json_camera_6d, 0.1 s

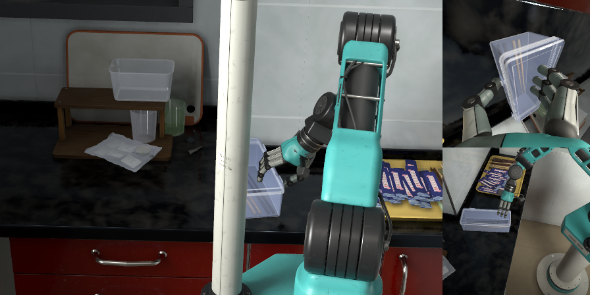R 125 72 1725, -54 65 53, -84 -39 -37, 49, tips 0 -31 122, 19 39 123, 0 32 123, -19 29 123. Camera 924, 3 -89 -45
{"arm": {"position": [0.125, 0.072, 1.725], "rotation": [0.038, 0.646, -0.762, -0.840, -0.393, -0.375], "gripper": 0.049, "thumb": [0.000, -0.031, 0.122], "index": [0.019, 0.039, 0.123], "middle": [0.000, 0.032, 0.123], "ring": [-0.019, 0.029, 0.123]}}

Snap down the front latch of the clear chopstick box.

{"arm": {"position": [0.130, 0.065, 1.722], "rotation": [0.041, 0.648, -0.760, -0.844, -0.384, -0.373], "gripper": 0.088, "thumb": [0.000, -0.055, 0.125], "index": [0.019, 0.055, 0.125], "middle": [0.000, 0.057, 0.124], "ring": [-0.019, 0.055, 0.125]}}
